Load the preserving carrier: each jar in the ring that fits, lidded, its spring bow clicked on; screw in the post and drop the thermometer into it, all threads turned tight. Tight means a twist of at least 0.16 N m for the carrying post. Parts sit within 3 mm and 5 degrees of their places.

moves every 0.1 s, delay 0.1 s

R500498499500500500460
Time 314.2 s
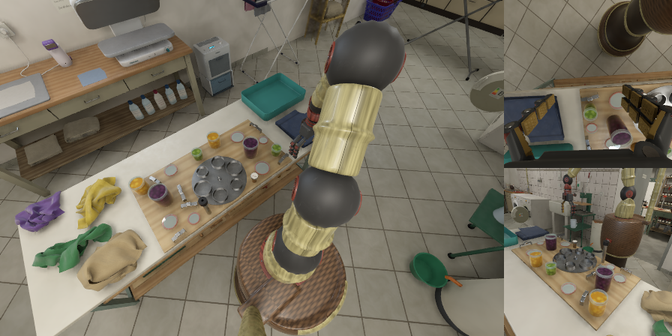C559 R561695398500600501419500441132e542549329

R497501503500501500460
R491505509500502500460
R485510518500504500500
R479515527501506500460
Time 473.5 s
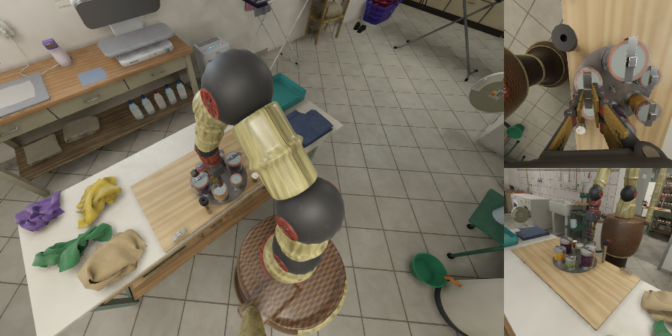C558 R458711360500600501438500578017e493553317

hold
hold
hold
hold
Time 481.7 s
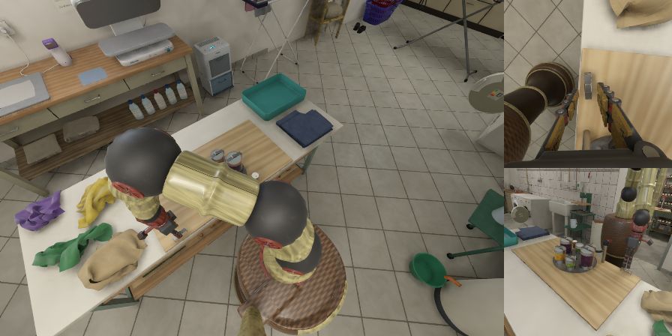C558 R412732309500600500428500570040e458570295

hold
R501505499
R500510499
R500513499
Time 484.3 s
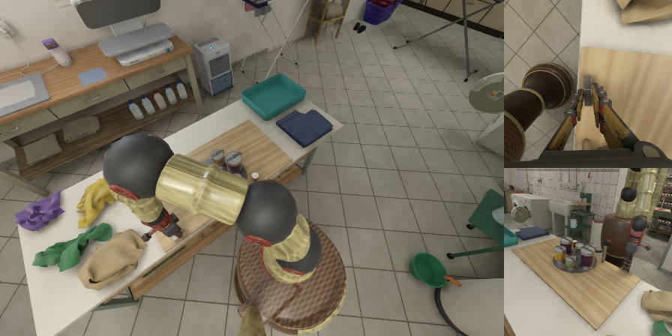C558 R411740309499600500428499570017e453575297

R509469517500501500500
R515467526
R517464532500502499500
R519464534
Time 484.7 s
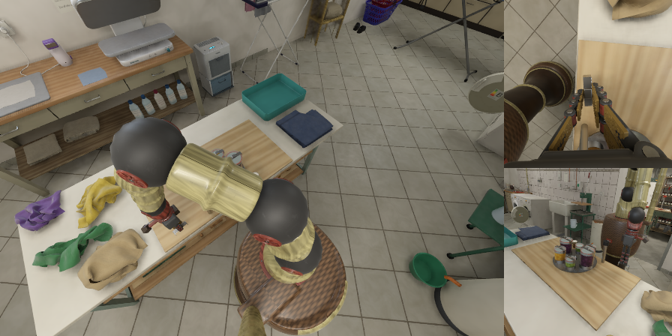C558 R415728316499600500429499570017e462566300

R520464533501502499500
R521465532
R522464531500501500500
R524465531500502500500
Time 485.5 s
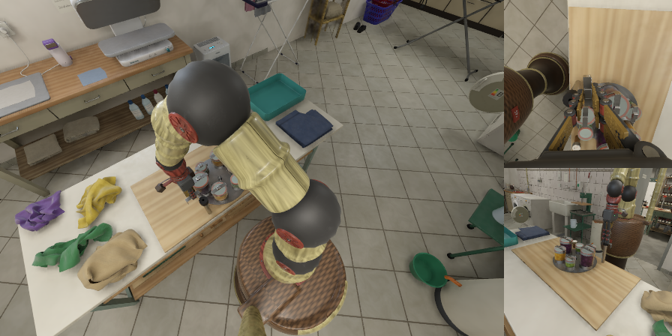C558 R433701343498600500432499574017e486549306

R538504535500502499500
R539506534501502499500
R541508532501502499500
R542508530501502499500e510504523
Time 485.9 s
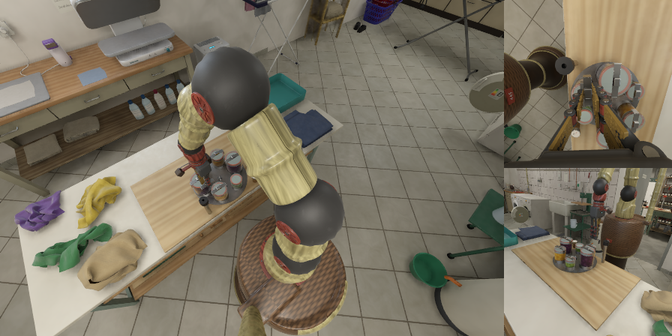C558 R450703360499600500435499576017e494550314

R543509528501502499500
R543511527501502499500
R540517522
R534522518501501500500
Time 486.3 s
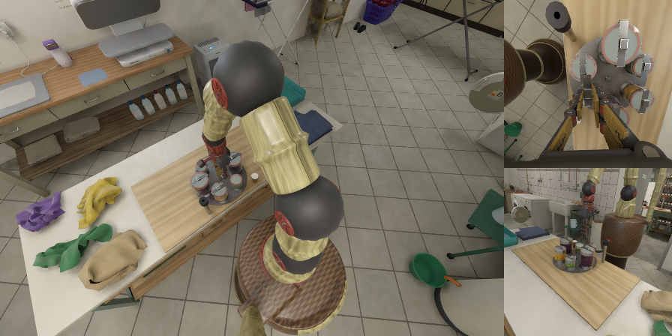C558 R466708371499600500437500578017e498552321

R524524511
R514521506501501499500
R506512502
R502503500
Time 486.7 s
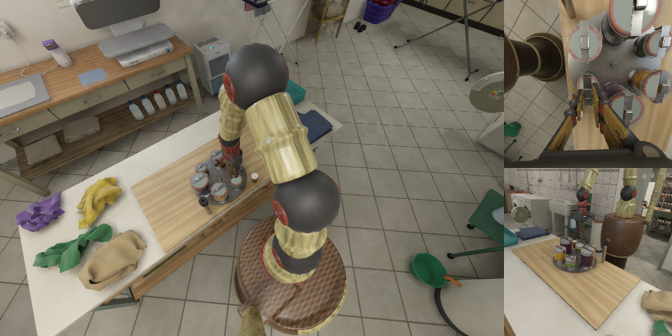C559 R476718376499600500438500579017e500558329

hold
hold
hold
R501499500
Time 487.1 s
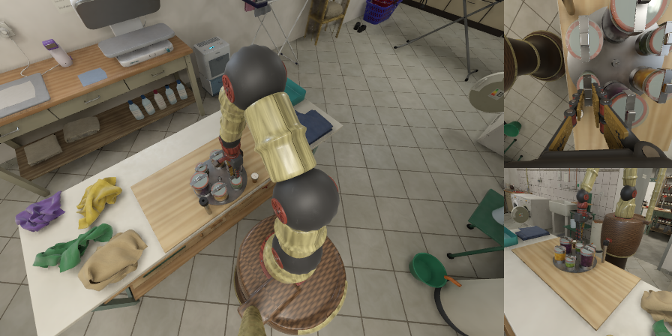C558 R477719376500600501438499579017e500558330

hold
R500499500
hold
R501499499
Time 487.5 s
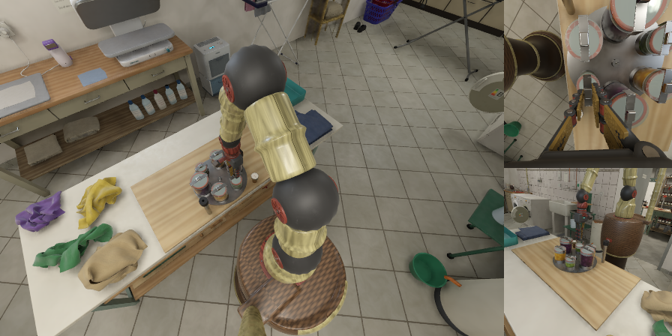C559 R477719377500600501438499579017e500558330

hold
hold
R501502500
R501505500
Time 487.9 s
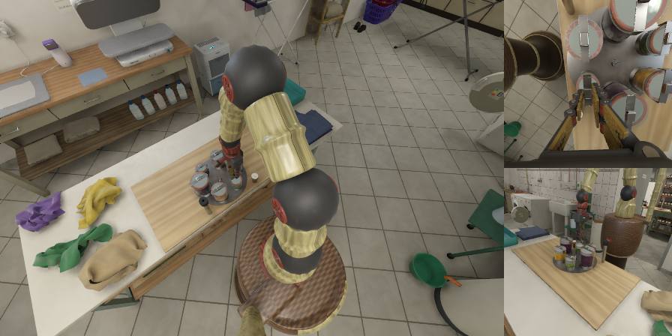C559 R477719377500600501438499579017e500558330

R501505500
R501503500
R501503499
R501502499
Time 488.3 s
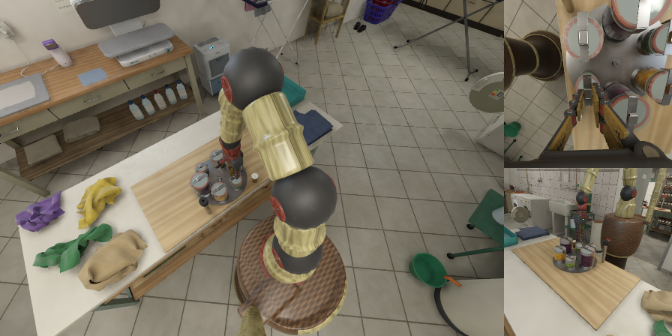C559 R477722377500600501438500579017e499560332

hold
R501499499
R501499499
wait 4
R501498499
hold
hold
R500502499
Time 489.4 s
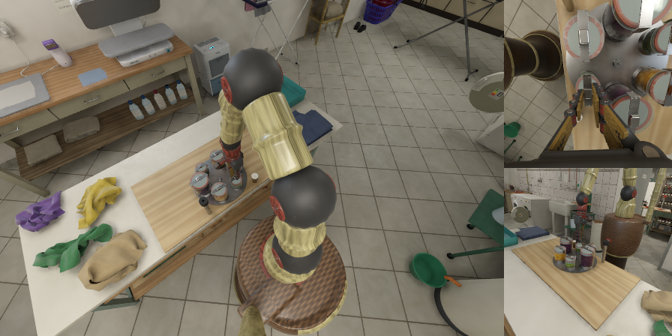C559 R477723377500600501438499579017e499561333

R500506499
R501508499
R501508500
R501507500
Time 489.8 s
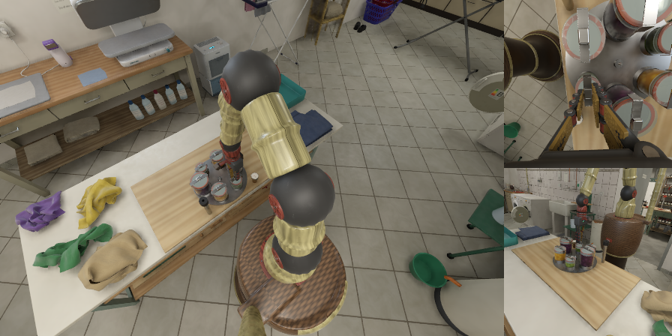C559 R477725376500600501438500579017e498563334

R501506499
R501506499
R501507499
R501509499
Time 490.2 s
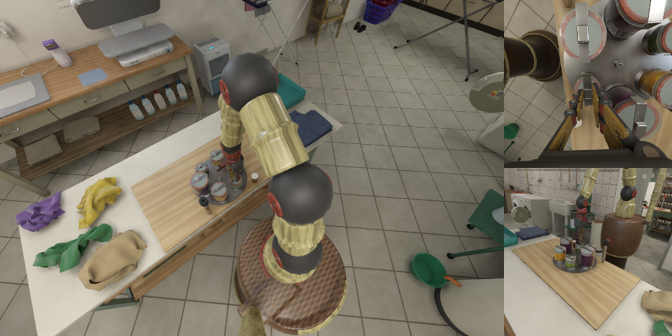C558 R477728377500600501438499579017e497564336

R501511499
R501512499
hold
R501512499
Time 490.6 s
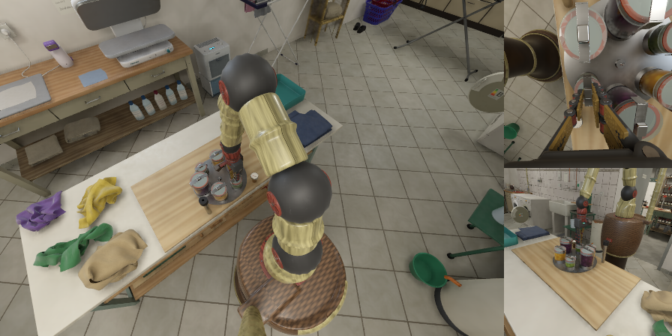C558 R476728378500600501438499579017e496565338

hold
R501506499
R501502499
R501497499
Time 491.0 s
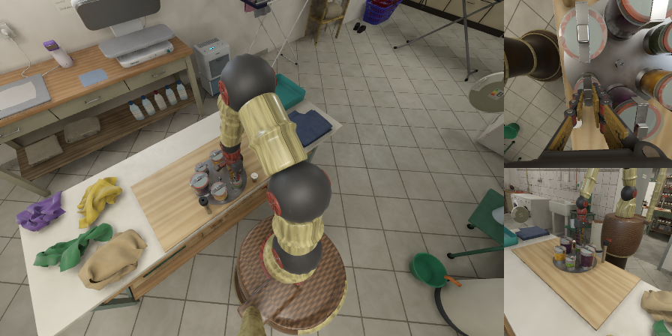C558 R476728378500600501438500579017e496565338

R501493499
R501489499
R501488499
R501492499
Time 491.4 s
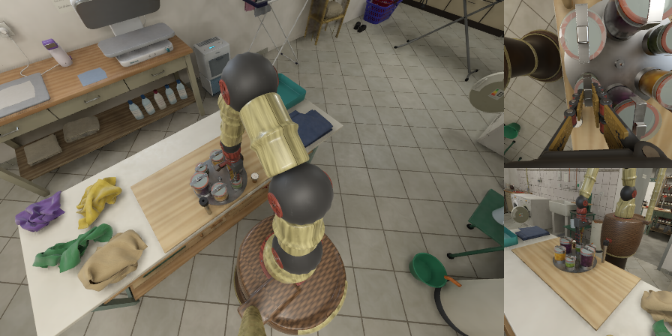C559 R477727376500600500438500579017e498564335

hold
R501498500
hold
hold
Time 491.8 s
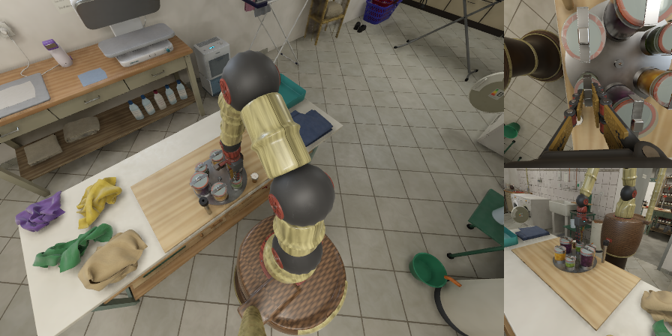C559 R477725376500600501438499579017e498563334

R501502499
R501507499
R501507499
R500502500500500500515
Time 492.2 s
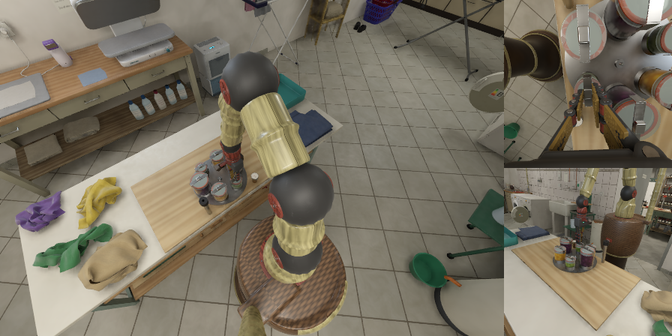C559 R477727376500600501438499579017e498564335

hold
R501499499
hold
hold
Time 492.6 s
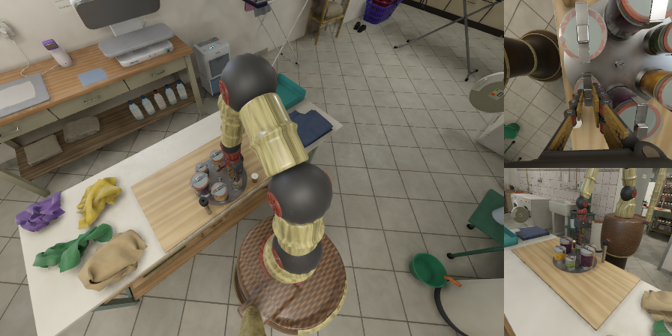C559 R477728377500600501438500579019e497565336

hold
R501497499
R501487499
R501476499
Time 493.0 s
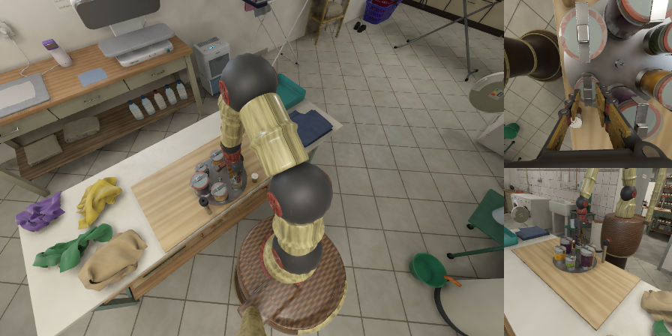C559 R477728376500600501438500579032e497565336

R500467499500499500500
R499464498500498500525
R497471496500495500500
R495481492499491500500
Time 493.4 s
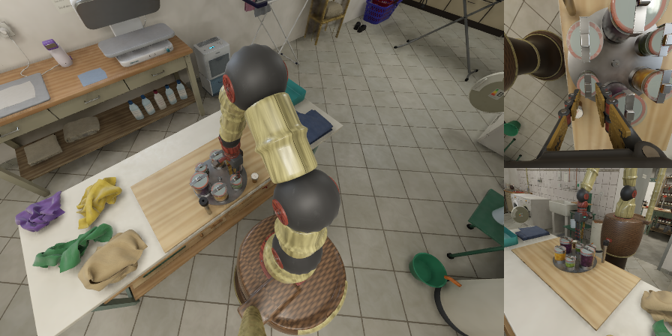C559 R477716376500600501437499578032e501556328

R492489489499486500500
R489491488500483500500
R489493486500483500500
R489493486500482500500
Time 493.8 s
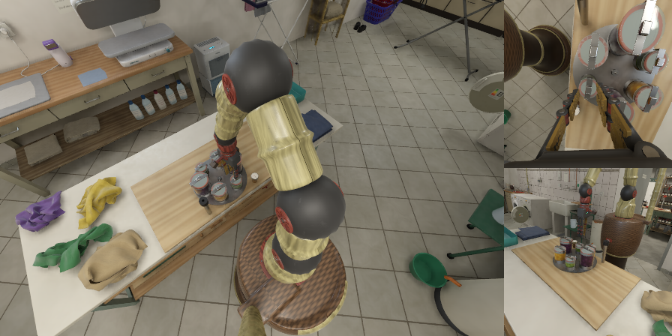C559 R473710372500600501423499564041e501553322

R490493485499482500500
R490493486499482500500
R490494486500482501500
R490494486500482501500
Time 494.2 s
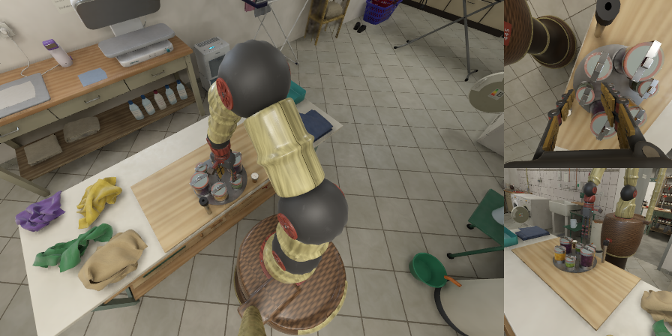C558 R467707366500600501408500538057e499550317

R490493486500482500500
R490493486499482500500
R489493486499483500500
R490494487500483501500
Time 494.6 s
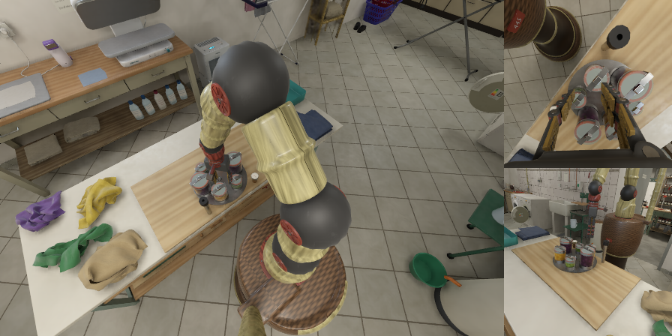C558 R463705360500600501401500515057e498549314

R490494487500482501500
R490494486500482500500
R490494486499482500500
R490494486499482500500
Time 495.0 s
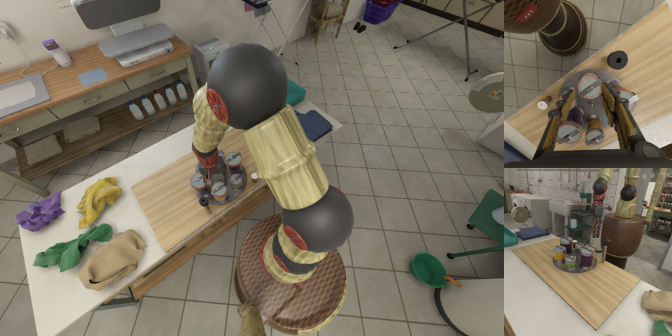C558 R458703354500600501401500488057e497547310

R490495486500482501500
R490497486500482501500
R490498486499482500500
R490498486499482500500
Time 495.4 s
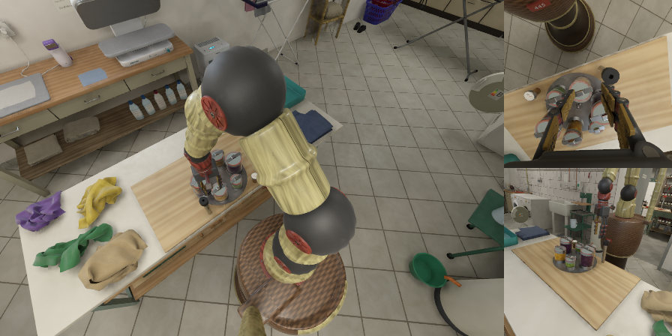C558 R453702348500600501408500461057e496547306

R490497487500483500500
R490497487500483501500
R490498486500482501500
R491498487500483500500
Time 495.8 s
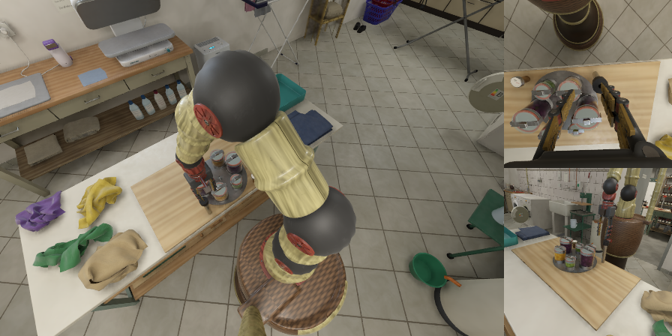C558 R448701343500600501422500438057e494546303

R493498489499487500500
R495498493499490501500
R498498496
R501498499500499500500
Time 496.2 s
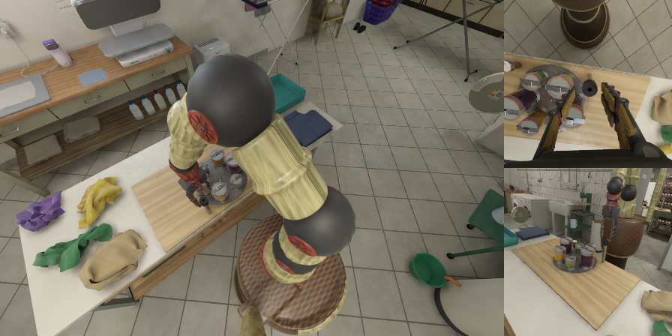C558 R444701338500600501437500423057e493546302

R502498500500500500500
hold
hold
R500507499
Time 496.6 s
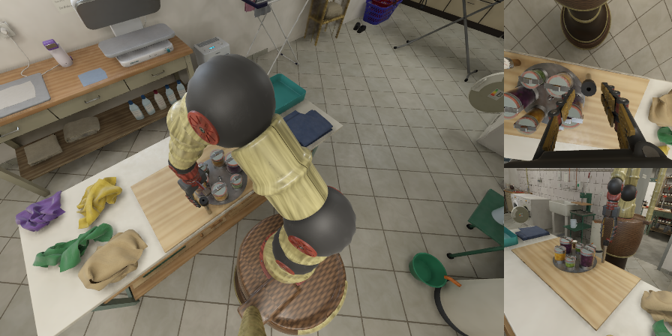C558 R444701338500600500438500422057e493546301

R500515498
R501520498
R501518499
R501514500
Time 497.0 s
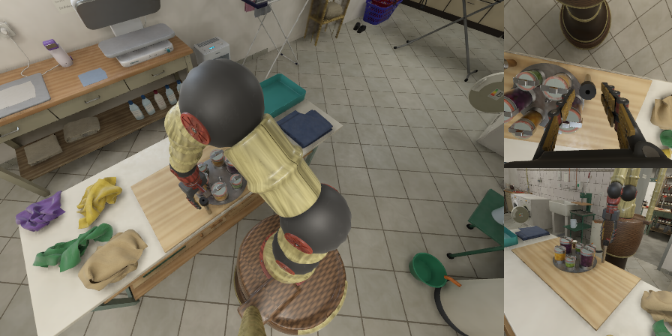C558 R443707338500600500437500422057e489549304

R501509500500500501470
R502505499
hold
hold
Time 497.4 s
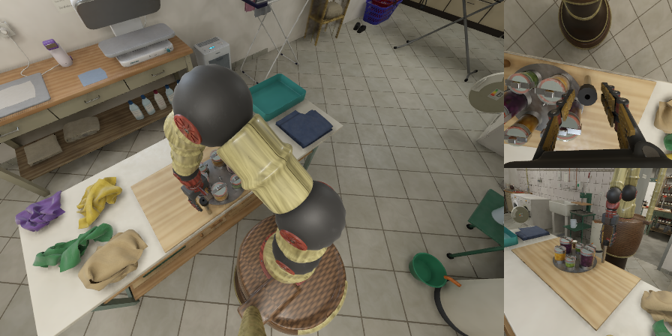C558 R443712337499600500437500422057e486552306

hold
hold
hold
hold
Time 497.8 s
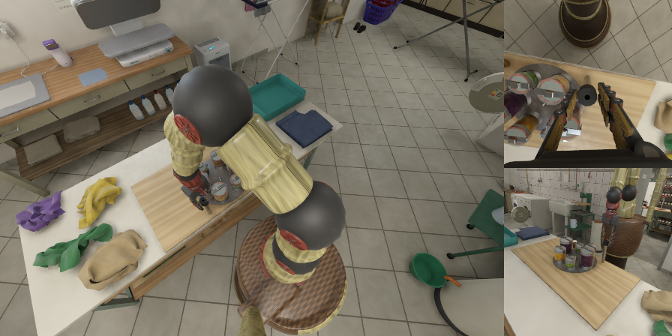C558 R443712337499600500437500422040e486552306

hold
R501489501
R502477502500499500500
R503464507500496500500
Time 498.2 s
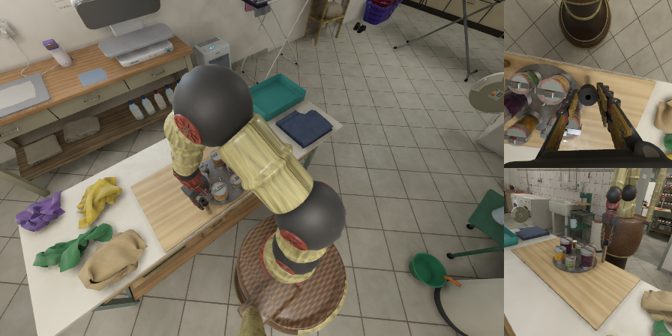C558 R443711337499600500437500422038e487551306

R504456512500493500500
R504452518500491500500
R505454521500489499500
R505462522500488499500
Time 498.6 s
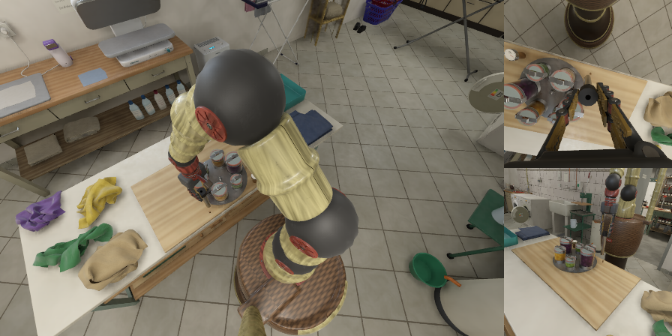C558 R444694342499600500445500416038e497544301

R505470523501488500500
R506478526501486500500
R507484529500484500500
R507488531500484500500
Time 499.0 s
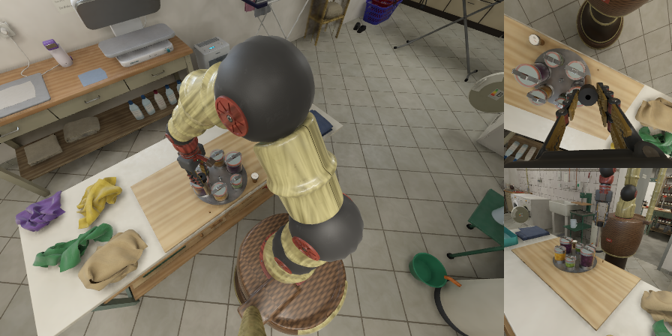C558 R446681353500600500462500407038e503540300

R507491532501484500500
R508499531501483500500
R507508530501483500500
R507520530501484500500
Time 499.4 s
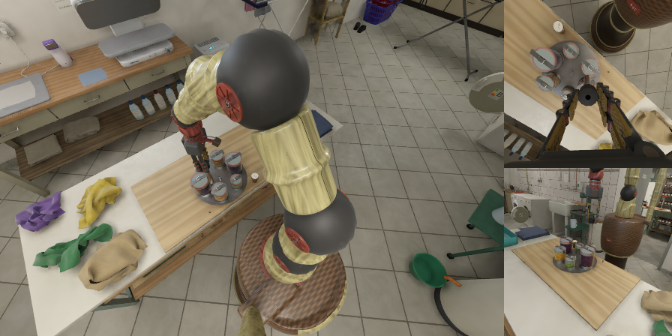C558 R449678366500600500487500401038e502542305

R507528531501484500500
R508534529500484500500
R507535527500485500500
R506529520501489501500
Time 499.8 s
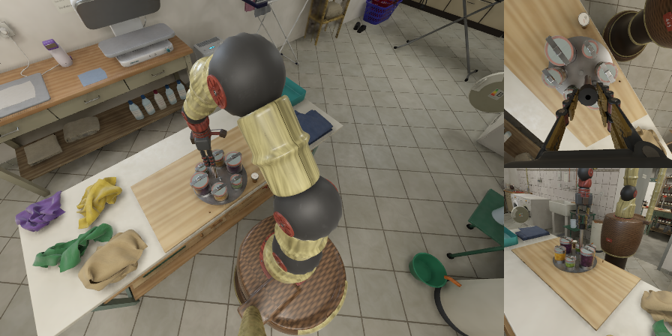C558 R451690380500600500511500401038e497549318

R505521513501493501500
R503510505501496500500
hold
hold
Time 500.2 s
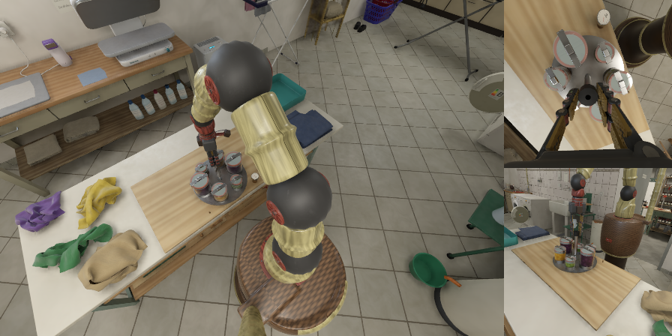C559 R453700386500600500524500403038e494555325

hold
R501502498
R500504497
R500505497
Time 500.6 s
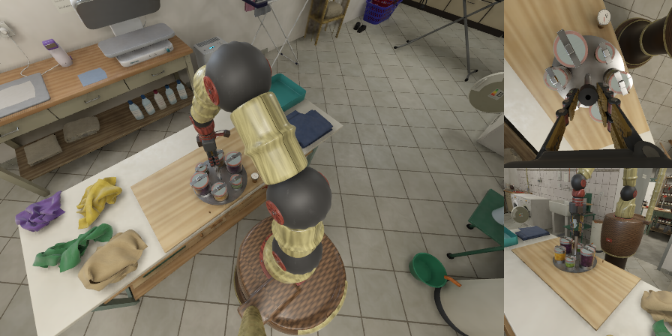C559 R453701386500600500524500403038e493555326

R501503499
R502503500
R501503500
R501505499
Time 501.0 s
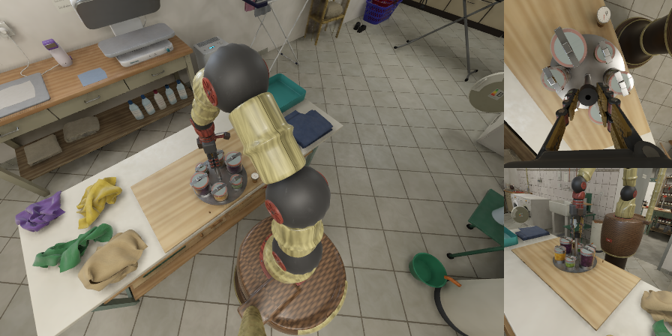C559 R453703385500600500524500403038e493556327

R502507499
R502509499
hold
R503508498
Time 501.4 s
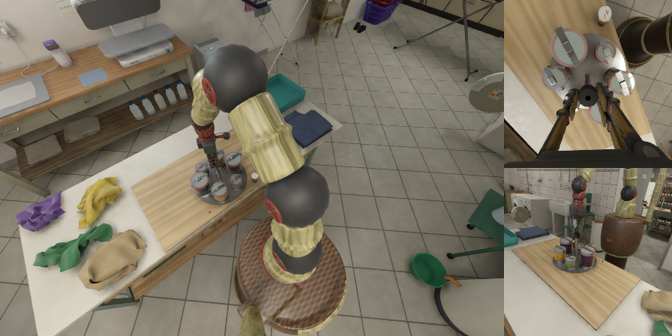C558 R452704386499600501524501403037e492557328

hold
hold
R503496497
R503486497
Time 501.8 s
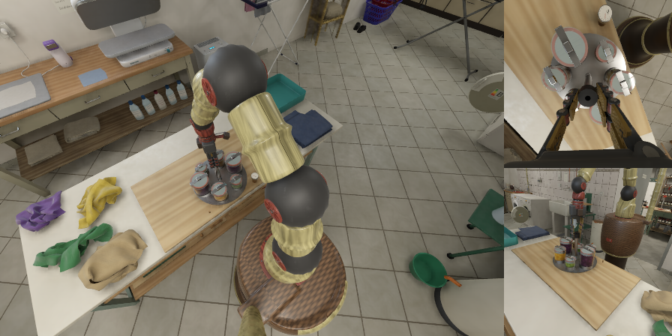C558 R452703386500600501524501403036e492556327

R502484499
R502490499
hold
hold
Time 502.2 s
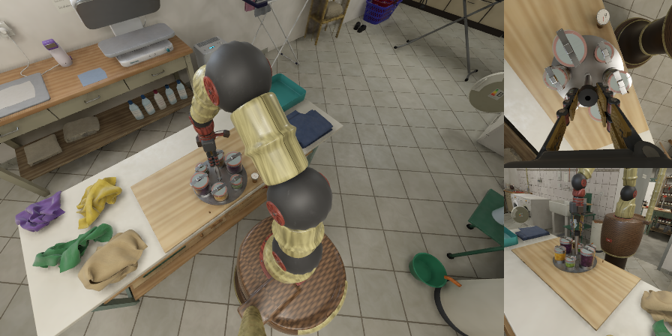C559 R453700385500600500524500403036e494554325

R500503501
R500508502
R501508501
R501504501
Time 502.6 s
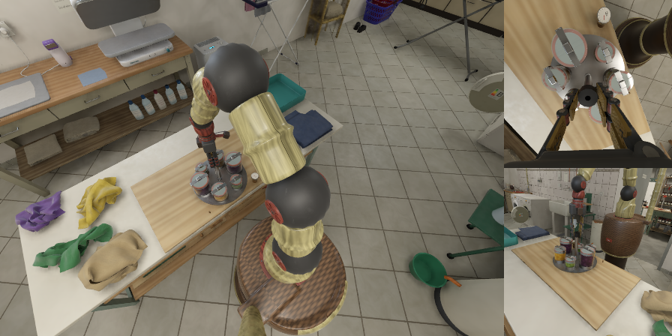C559 R452703386500600500524500403036e493556327

R501502500
R502503499
R502504499
R501503499
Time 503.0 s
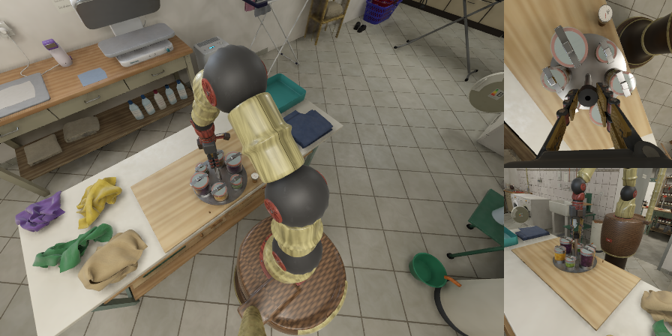C559 R452705386500600501524501403036e492557328

R501502499
R501501500
hold
hold
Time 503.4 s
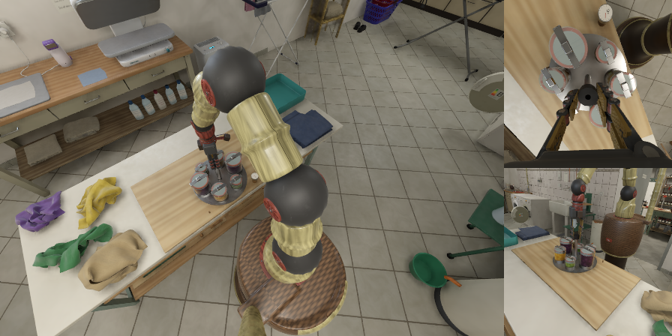C559 R452706386500600500524500403036e491558329

R500500500500522501500
R500500500500545501500
R500500500500554500500
R500500499501554500500
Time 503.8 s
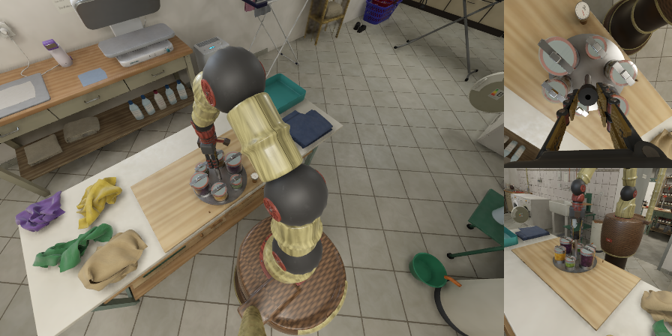C558 R452706386500600500482500402036e491558329

R500500499501554500500
R500500499501555500500
R500500499501555501500
R500500499501554500500
